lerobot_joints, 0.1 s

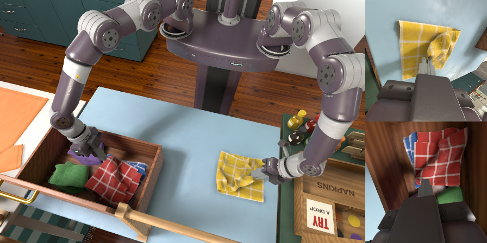R joints 24 78 -6 65 -154 -50 48, 562 -328 896, 8 33 -94, 100 -2 8, 0. L joints 22 66 13 82 47 41 -64, 456 235 852, 0 -51 -86, 0 -86 51, 2. Torso joints 811. Base. Camera 810 39 1657, -53 -14 -84, -27 96 1
{"right_j1.pos": 23.9, "right_j2.pos": 78.4, "right_j3.pos": -6.4, "right_j4.pos": 65.1, "right_j5.pos": -153.7, "right_j6.pos": -49.6, "right_j7.pos": 48.0, "right_grip.pos": 0, "left_j1.pos": 22.2, "left_j2.pos": 66.5, "left_j3.pos": 13.2, "left_j4.pos": 82.3, "left_j5.pos": 46.7, "left_j6.pos": 40.6, "left_j7.pos": -64.1, "left_grip.pos": 3, "t1.pos": 810.6, "forward.pos": 0.0, "left.pos": 0.0, "turn_left.pos": 0.0}

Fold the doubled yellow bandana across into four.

{"right_j1.pos": 22.9, "right_j2.pos": 77.2, "right_j3.pos": -7.1, "right_j4.pos": 64.6, "right_j5.pos": -153.3, "right_j6.pos": -50.3, "right_j7.pos": 49.0, "right_grip.pos": 0, "left_j1.pos": 24.1, "left_j2.pos": 69.4, "left_j3.pos": 12.6, "left_j4.pos": 79.4, "left_j5.pos": 46.2, "left_j6.pos": 43.5, "left_j7.pos": -65.1, "left_grip.pos": 6, "t1.pos": 810.6, "forward.pos": 0.0, "left.pos": 0.1, "turn_left.pos": 0.0}
